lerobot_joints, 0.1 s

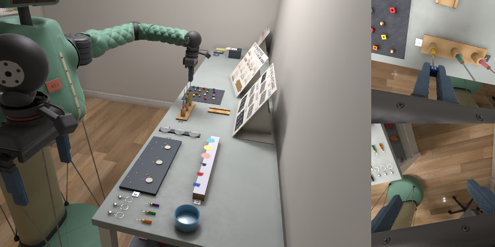R joints 18 109 -5 123 112 -91 30, 508 -538 1191, 0 0 -100, 0 -100 0, 110. L joints 85 87 -81 123 -88 94 35, 563 518 1031, 0 0 -100, -1 -100 0, 12. Torso joints 654. Base. Camera 834 -859 1526, -18 86 -48, 97 23 4
{"right_j1.pos": 18.4, "right_j2.pos": 108.6, "right_j3.pos": -5.5, "right_j4.pos": 123.4, "right_j5.pos": 112.3, "right_j6.pos": -91.2, "right_j7.pos": 29.8, "right_grip.pos": 100, "left_j1.pos": 85.4, "left_j2.pos": 87.3, "left_j3.pos": -80.7, "left_j4.pos": 123.3, "left_j5.pos": -87.7, "left_j6.pos": 93.6, "left_j7.pos": 35.4, "left_grip.pos": 11, "t1.pos": 654.1, "forward.pos": 0.0, "left.pos": 0.0, "turn_left.pos": 0.0}

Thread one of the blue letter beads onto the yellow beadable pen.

{"right_j1.pos": 18.4, "right_j2.pos": 108.6, "right_j3.pos": -5.5, "right_j4.pos": 123.4, "right_j5.pos": 112.3, "right_j6.pos": -91.2, "right_j7.pos": 29.8, "right_grip.pos": 100, "left_j1.pos": 85.0, "left_j2.pos": 87.4, "left_j3.pos": -80.9, "left_j4.pos": 123.4, "left_j5.pos": -88.1, "left_j6.pos": 93.1, "left_j7.pos": 35.5, "left_grip.pos": 8, "t1.pos": 654.1, "forward.pos": 0.0, "left.pos": 0.0, "turn_left.pos": 0.0}
